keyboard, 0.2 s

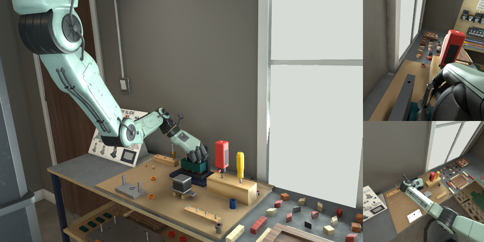R 51 532 1304, 31 92 26, 65 -1 -76, 9, tips 23 36 129, 24 75 130, 8 55 76, -13 52 67. Base. Camera 641, -1 26 97, 100 6 0

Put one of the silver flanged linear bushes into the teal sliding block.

> f2 x9
